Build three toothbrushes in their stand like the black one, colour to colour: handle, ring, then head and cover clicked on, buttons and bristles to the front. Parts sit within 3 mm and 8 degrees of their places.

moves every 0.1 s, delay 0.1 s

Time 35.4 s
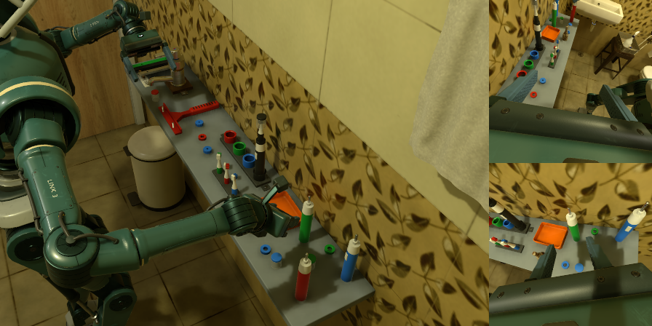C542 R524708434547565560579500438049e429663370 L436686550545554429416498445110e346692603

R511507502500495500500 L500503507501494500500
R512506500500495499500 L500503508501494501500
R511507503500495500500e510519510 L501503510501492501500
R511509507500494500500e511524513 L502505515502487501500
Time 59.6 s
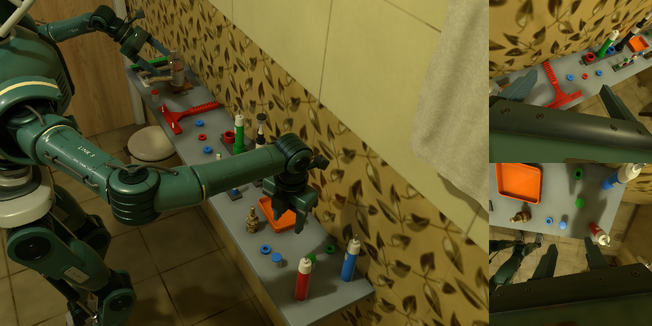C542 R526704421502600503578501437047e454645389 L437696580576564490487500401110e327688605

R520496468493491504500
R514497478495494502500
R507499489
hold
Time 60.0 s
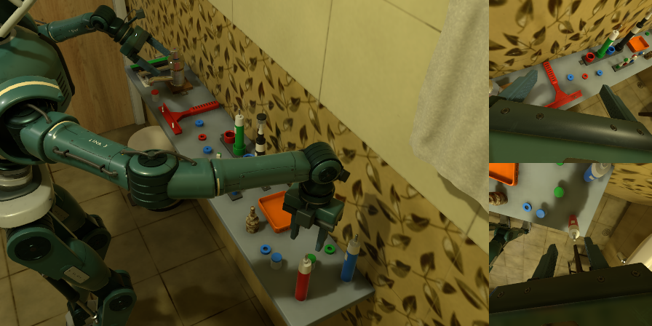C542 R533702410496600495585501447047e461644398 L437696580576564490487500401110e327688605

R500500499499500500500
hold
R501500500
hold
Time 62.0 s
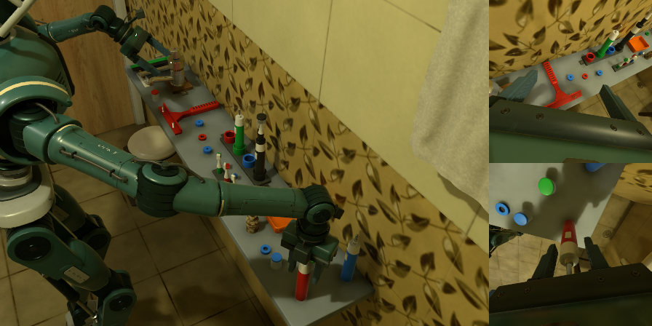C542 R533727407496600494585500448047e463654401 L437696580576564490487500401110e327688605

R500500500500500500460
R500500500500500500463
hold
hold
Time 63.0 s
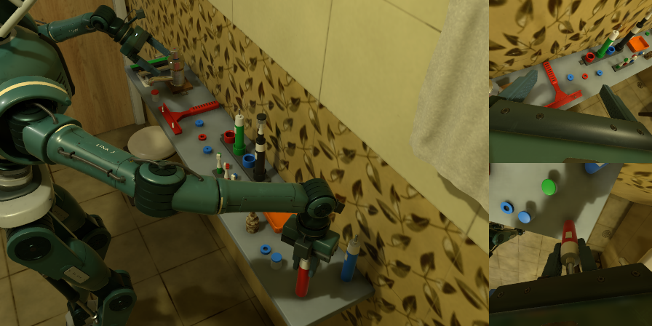C542 R533721407496600494586500449026e462652400 L437696580576564490487500401110e327688605

R493468526500487500500e496482494
R490469532500483500500
R489473534500481500500
R489478534500481500500
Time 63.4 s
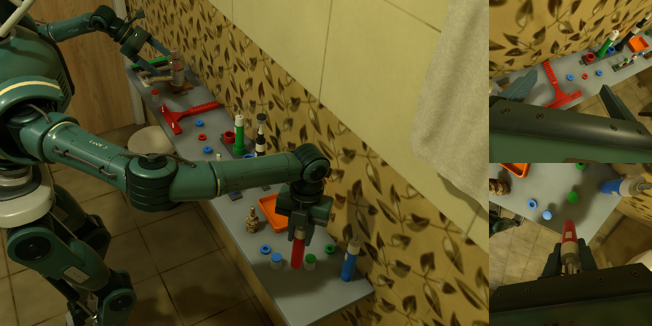C542 R530708419498600493595499469026e460646397 L437696580576564490487500401110e327687605

R489483534501482501500
R489486535501482501500
R488490534500481500500
R487494534500481500500
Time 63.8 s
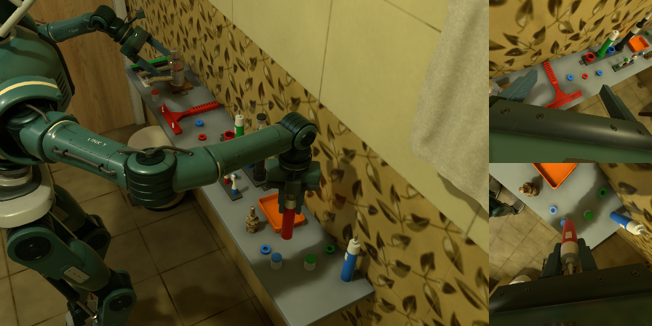C542 R525701433500600493600500496026e461643398 L437696580576564490487500401110e327687605

R487497533500482500500
R487499533501482500500
R487501533501481500500
R487501533500481500500
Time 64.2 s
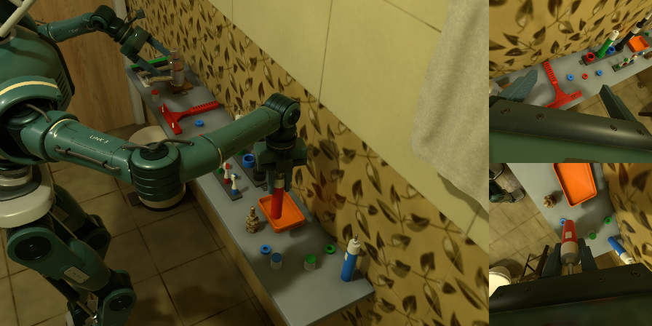C542 R519700448502600493597500524026e462642400 L437696580576564490487500401110e327687605

R487501533500481500500
R486501533500482501500e506497513
R486502533500482501500e506497514
R487501533500482500500e506497515
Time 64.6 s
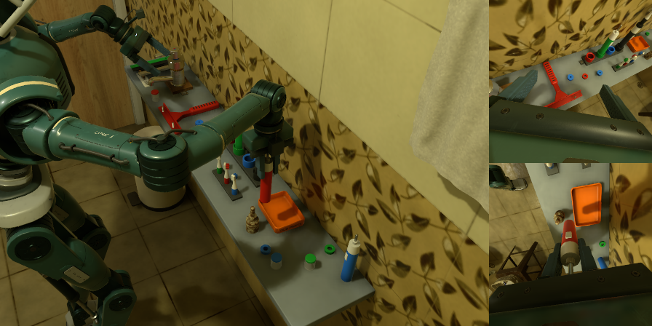C542 R514701462503600493587500550026e465642405 L437696580576564490487500401110e327687605

R487501533501481500500e507498517
R487501533501481500500
R486501532500482500500
R486501532500482500500
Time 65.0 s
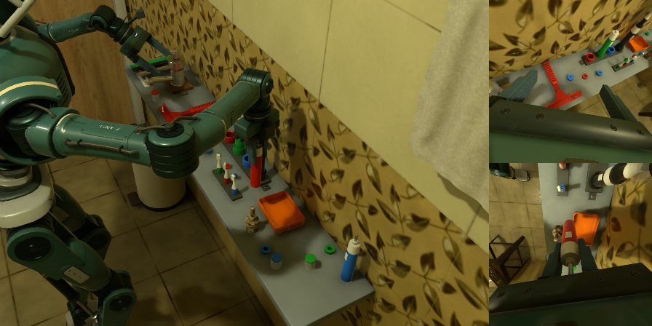C542 R508701477505600495569500572026e468641413 L437696580576564490487500401110e327688605

R487501533500481500500
R487501533501481500500
R487501533501482500500
R487501533500482500500
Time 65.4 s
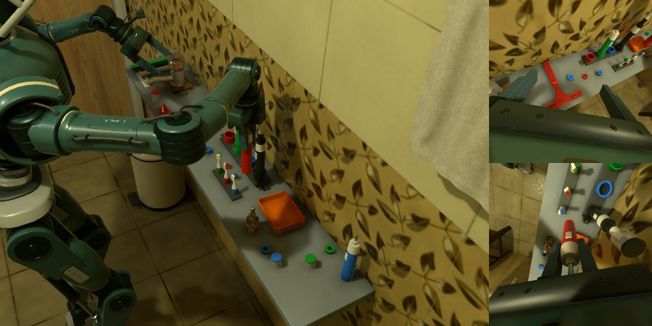C542 R502702491506600497546500589026e470641421 L437696580576564490487500401110e327688605

R487501533500482500500
R487501533501482500500e503498526
R486501532501481500500
R486501532500481499500
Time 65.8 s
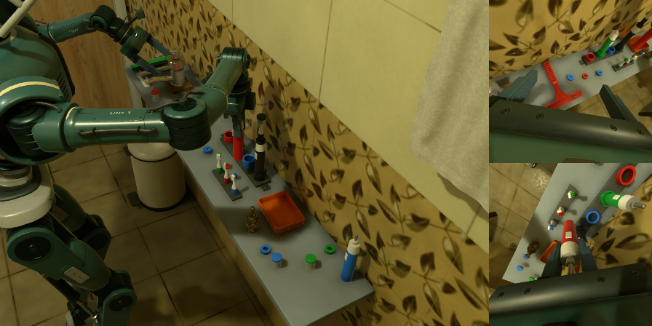C542 R497703505507600499520500598026e472641432 L437696580576564490487500401110e327688605

R486501533500482500500
R487501534500482500500
R487501533501481500500
R486501533501481500500
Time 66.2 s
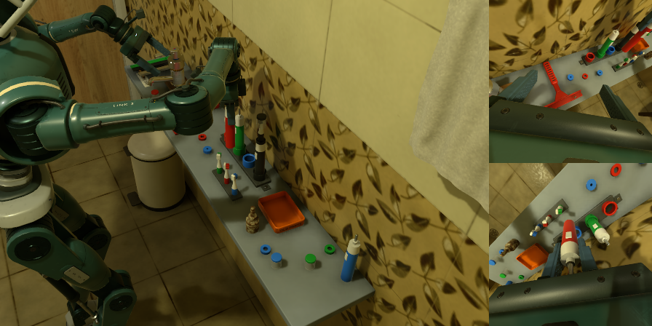C542 R491703520507600500492501600026e472642444 L437696580576564490487500401110e327688605

R487502533500482500500
R488503534500482500500
R492505535501481499500
R497509537501482499500
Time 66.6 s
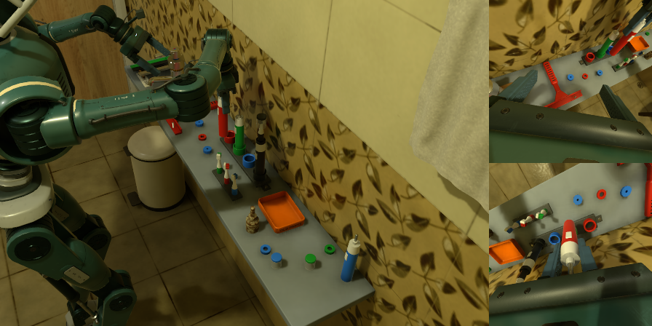C542 R485704535506600502464500593026e470643457 L437696580576564490487500401110e327688605

R508516537500485500500
R517522534500488500500
R518520524501493499500
R515514513
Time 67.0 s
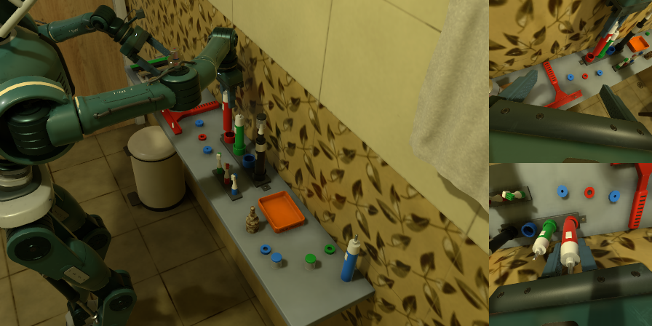C542 R489712550505600503445500584026e464649474 L437696581576564490487500401110e327688605

R509506504
R503502501500500500500 L500500500
hold
hold
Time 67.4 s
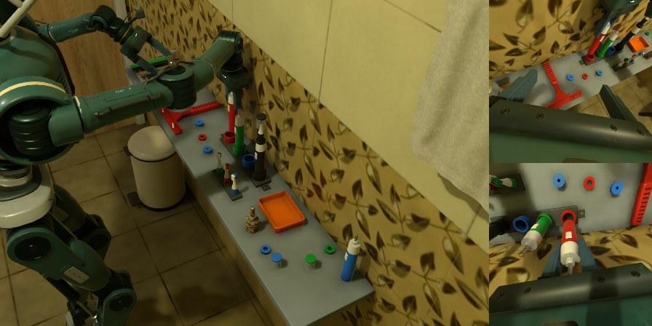C542 R492714552506600504445500583026e461652480 L437696580576564490487500401110e327688605

R497501497
R494504495
R494506496
R496507498
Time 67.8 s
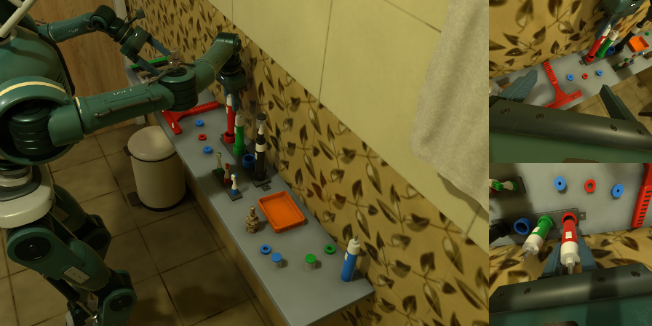C542 R490716550506600504444500583026e462652478 L437696580576564490487500401110e327688605

R499507499
R500508500
R500510500
R500511500
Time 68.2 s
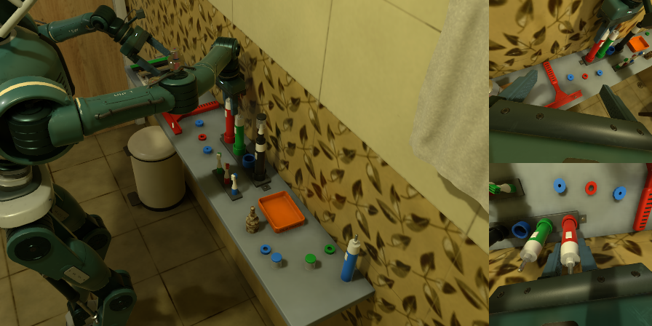C542 R490719550506600504444500583026e463654477 L437696580576564490487500401110e327688605

R500511500
R500510500
R500506500
hold
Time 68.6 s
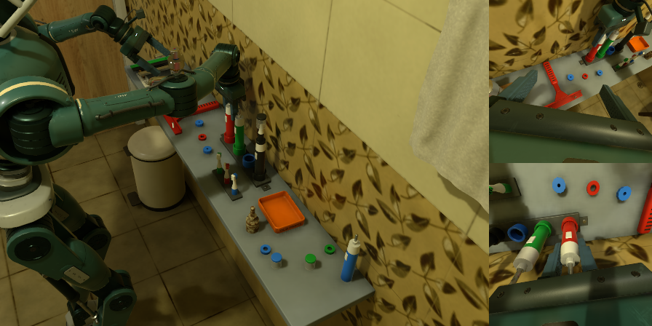C542 R490724550506600504445500583026e462656478 L437696580576564490487500401110e327688605

hold
R500501500500500500514
hold
hold
hold
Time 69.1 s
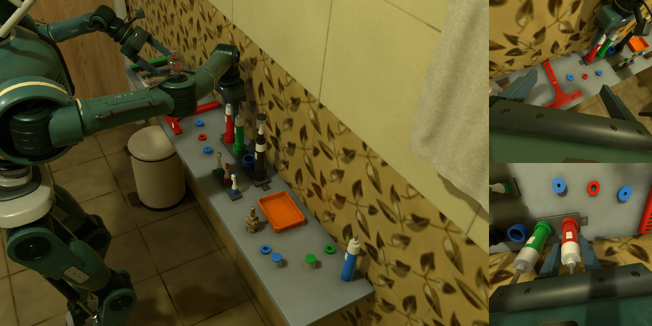C542 R490724550506600504445500583038e462656478 L437696580576564490487500401110e327688605

R499495500
R499485499
R499473499
R499462499
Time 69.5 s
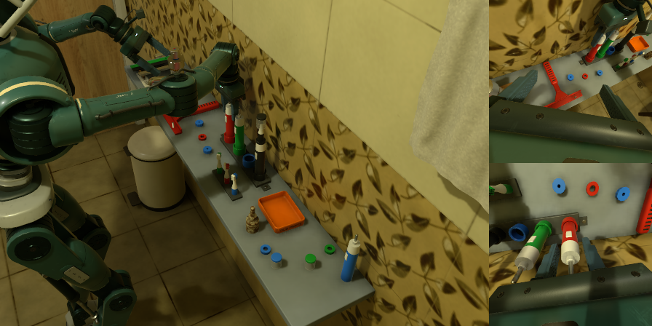C542 R490721550506600504445500583040e462655477 L437696580576564490487500401110e327688605

R497457498
R497456496500501500500
R499466488499506501507
R500482478498513504500
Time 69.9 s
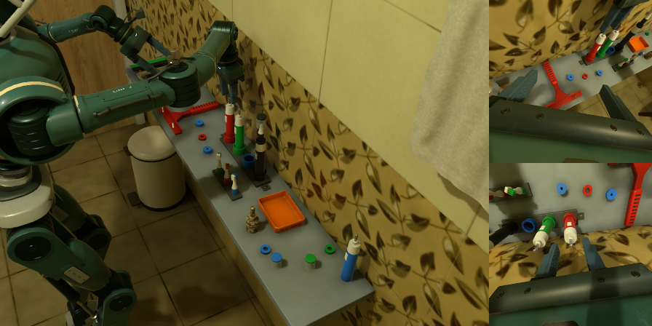C542 R489704549506600504445500584040e464646474 L437696580576564490487500401110e327688605

R501495472497517505500
R501501470498518505500
R501503470498518505500e509497473
R501503470498519505500
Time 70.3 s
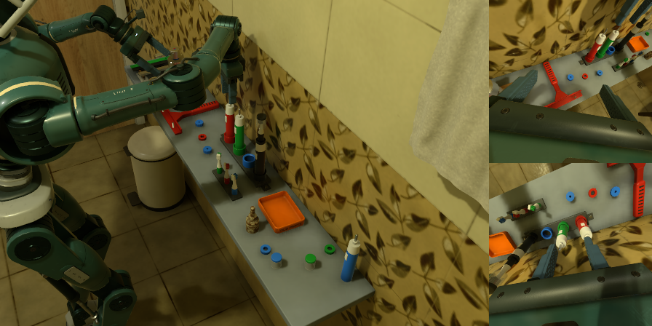C542 R489699538501600501465500594047e468643465 L437696580576564490487500401110e327688605

R501502470499519505500
R501503470499518505500
R502503471499518505500
R503503472499518505500
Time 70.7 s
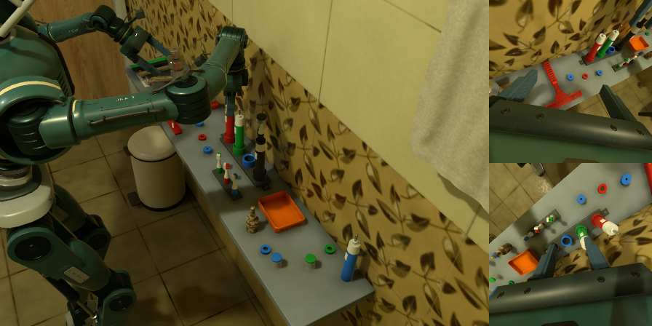C542 R489701525494600500493500600047e471643453 L437696580576564490487500401110e327687605

R503502473500518505500
R504502473501518505500
R505502473501519505500
R506503474501519505500
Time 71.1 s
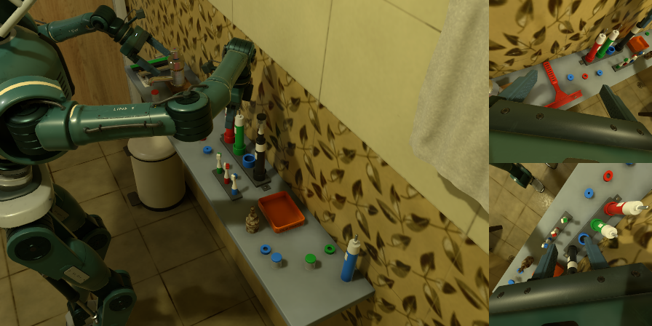C542 R490702514488599502517500599047e473644440 L437696580576564490487500401110e327687605

R507503474501518504500
R508502474501518504500
R508502475502518505500
R509502476503518504500
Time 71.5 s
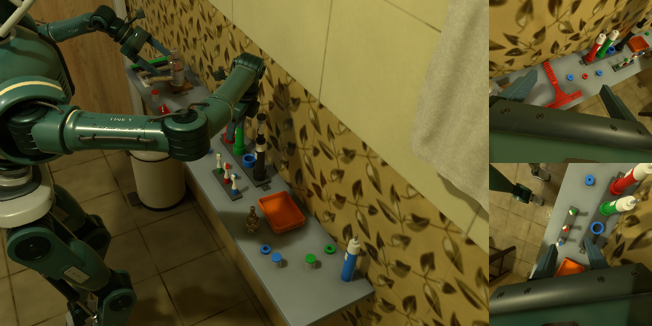C542 R494703502482598509547500588047e472646428 L437696580576564490487500401110e327687605

R510502476503518504500
R511501477503518504500
R511502477503518503500
R511502476503519503500
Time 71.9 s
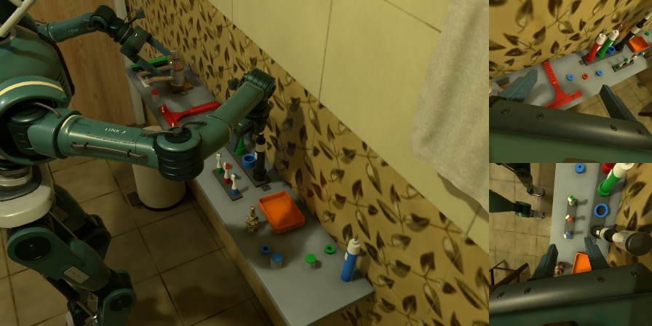C542 R498704491480596519569500572047e469647416 L437696580576564490487500401110e327687605

R511502476503519503500
R512501477504518503500e490499476
R512502477504518502500
R512502476504518502500
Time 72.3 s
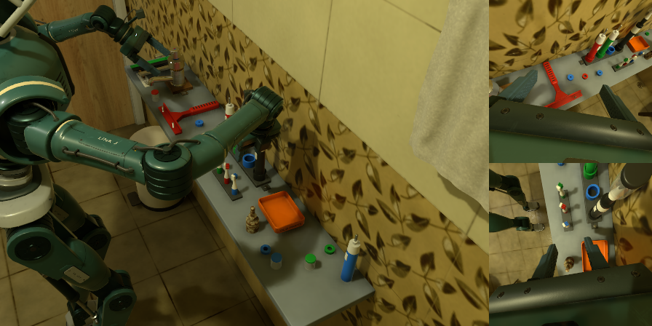C542 R503704481483594530587500550047e465648405 L437696580576564490487500401110e327687605

R512502476504518502500
R512501477504518501500
R512501476504519501500
R513502476505519501500
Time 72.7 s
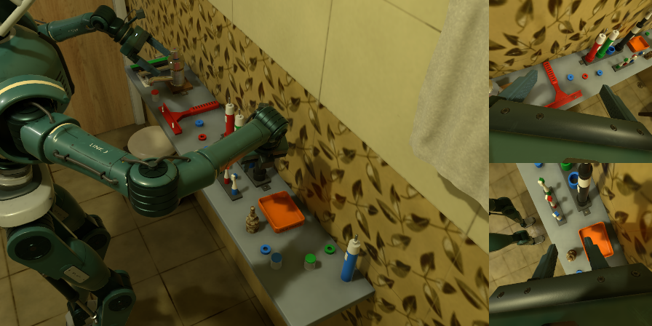C542 R508705471490591539597500525047e460649396 L437696580576564490487500401110e327687605

R513502476505518500500
R513501476505518500500
R514501476505518500500
R515502476504518500500
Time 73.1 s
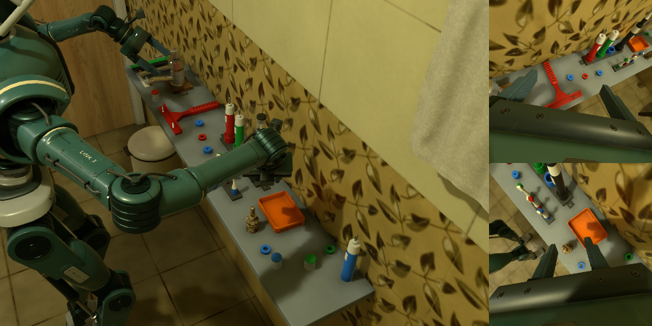C542 R513706460502588547600500497047e453650388 L437696580576564490487500401110e327687605

R515502476504519499500
R516502476504519498500
R516503476504518498500
R518503477505518498500
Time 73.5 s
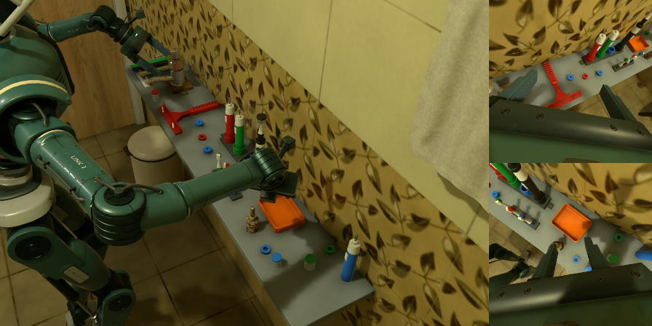C542 R520707450517585550595500469047e448650382 L437696580576564490487500401110e327687605

R519503477504518498500
R519503477504519498500
R520503477504519497500
R520503476504518497500
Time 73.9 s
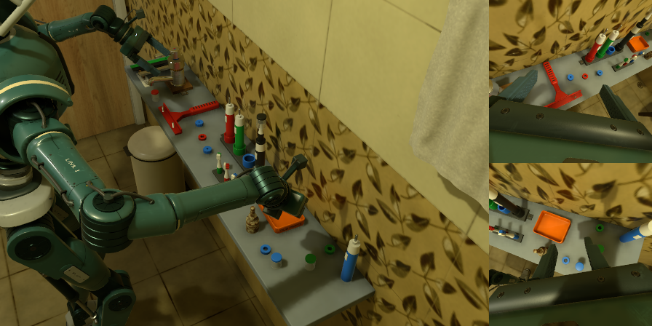C542 R528708440533581549583500444047e444650378 L437696580576564490487500401110e327687605

R521503477503518497500
R522504478503518496500
R522504477503519496500
R521504477502519496500
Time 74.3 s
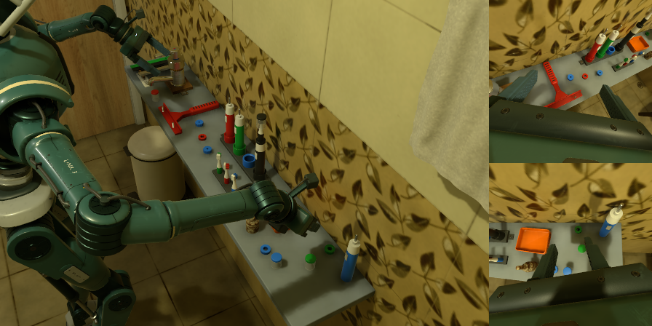C542 R536709431547577543567500426047e442650377 L437696580576564490487500401110e327687605

R521503478502518496500
R520503478502517496500
R516503481502514497500
R512502486501511497500
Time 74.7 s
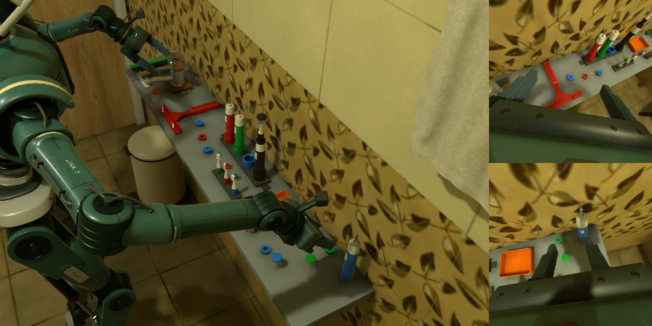C542 R546711420564571529542500409047e443651378 L437696580576564490487500401110e327687605

R507501492500507498500
R503500497
R501500499
hold
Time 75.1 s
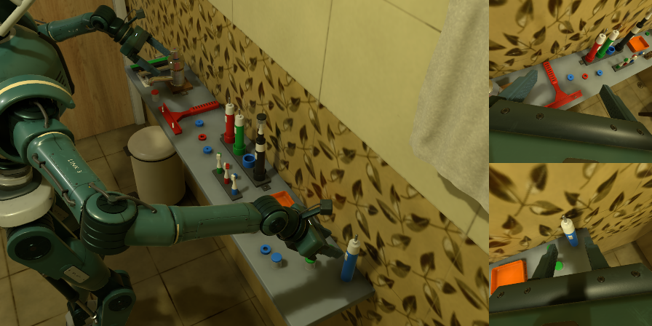C542 R550712416568569522531500405047e444651379 L437696580576564490487500401110e327687605

hold
R506507503
R514515506
R521522508
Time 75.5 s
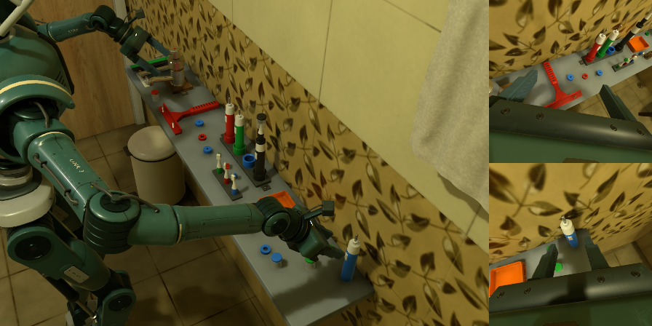C542 R552714417568569522532500405047e445652380 L437696580576564490487500401110e327687605

R523525508
R521522507
R518519506
R516516504500501500500
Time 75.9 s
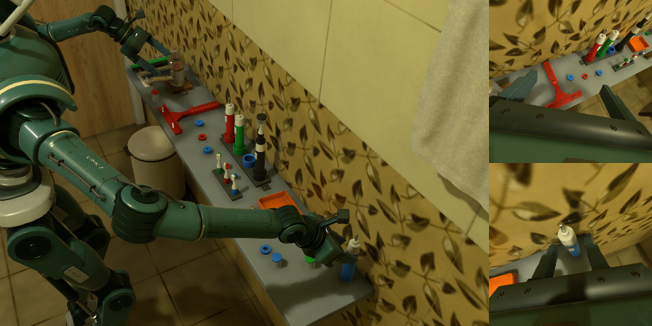C542 R561723420568570523532500405047e454657389 L437696580576564490487500401110e327687605

R513513504
R508507502
hold
hold
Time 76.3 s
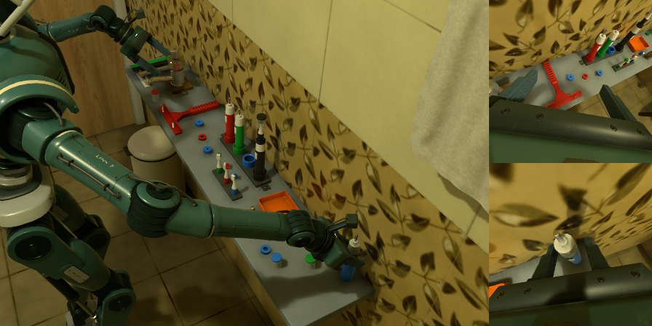C542 R565728422568570523531500405047e458662396 L437696580576564490487500401110e327687605

R499500500500500500460
R500500500500500500460
R500500500500500500460
R500500500500500500464
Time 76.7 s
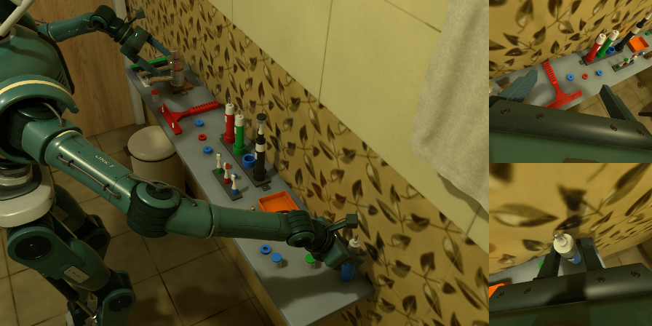C542 R565728422568570522531500405031e458662396 L437696580576564490487500401110e327687605

hold
hold
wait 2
R500491500
R498481501
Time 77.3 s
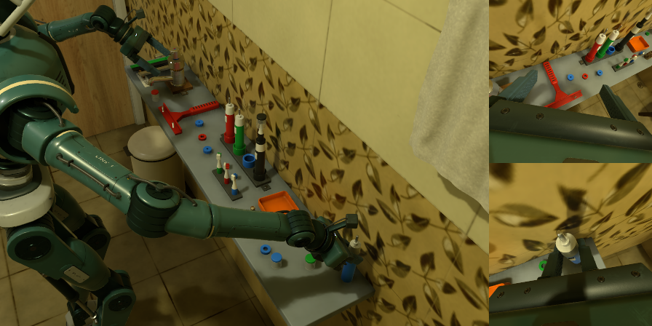C542 R565728422568570522531500405026e458662396 L437696580576564490487500401110e327687605

R489474505500499500500
R476474510
R465476516501498500500
R457480522501497500500
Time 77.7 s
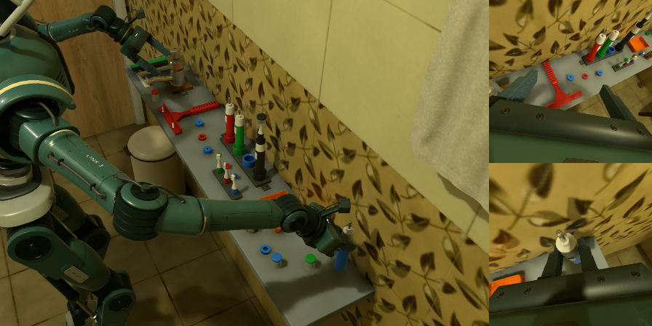C542 R558717424568570523532500405026e455656390 L437696580576564490487500401110e327687605

R455485528500497500500
R458489534500497501500
R463493541501496501500
R467498545500496501500
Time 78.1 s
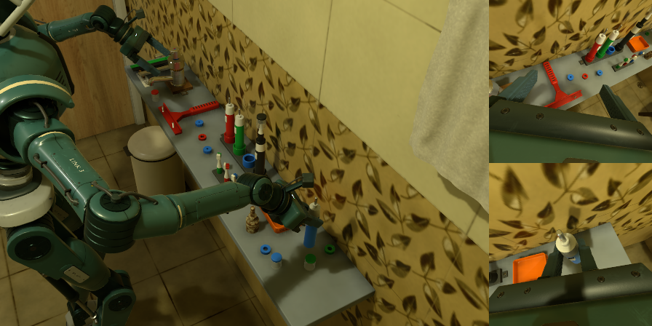C542 R540711437567570525536500407026e445651380 L437696580576564490487500401110e327687605

R470501547500497500500
R473502548500497500500
R474502549500497501500e515503514
R474503549500497501500e518502518
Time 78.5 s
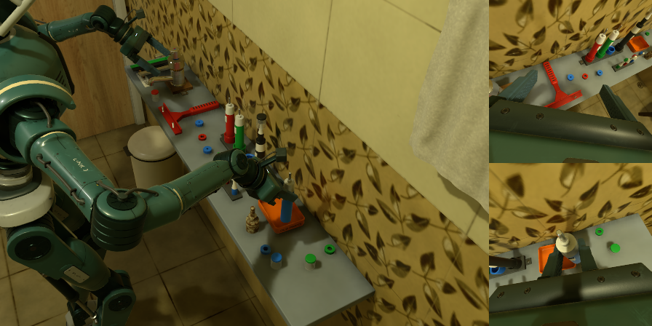C542 R528711457566569528540500408026e447653382 L437696580576564490487500401110e327687605

R474503549500496500500
R473503548500496500500
R474502548501497500500
R474503548501497500500
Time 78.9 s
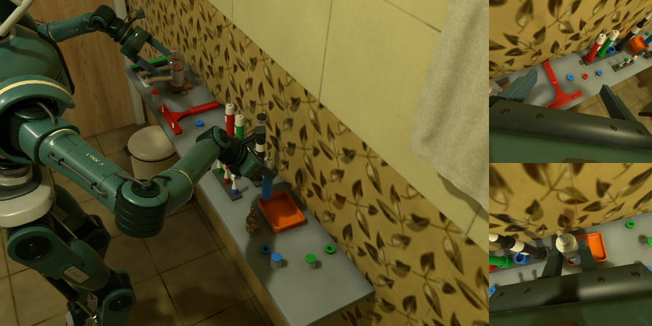C542 R516712478565569532544500410026e455655390 L437696580576564490487500401110e327687605

R474503548500497501500e520508533
R474503547500497501500e519507536
R474502548500496500500e517509539
R474502548500496500500e515510541
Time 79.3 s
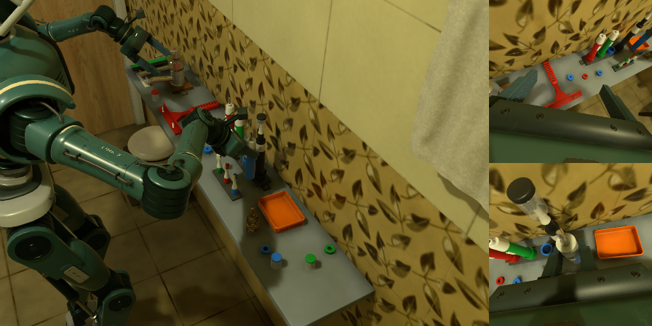C542 R505713499563570535548500412026e464659404 L437696580576564490487500401110e327687605

R475502546500497500500e513509542
R477502542500497500500e510507541
R482501533
R488500522
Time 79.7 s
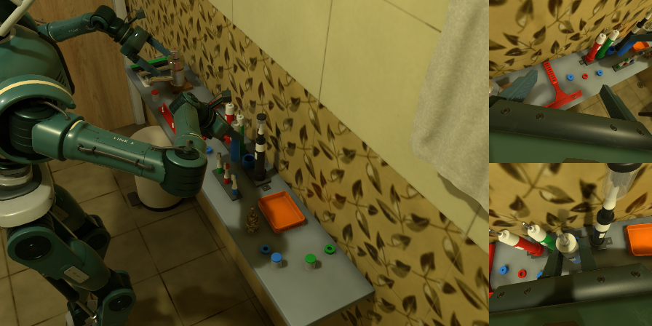C542 R495714518561570538552500415026e469663422 L437696581576564490487500401110e327687605

R494501510500499500500
hold
hold
R500499500
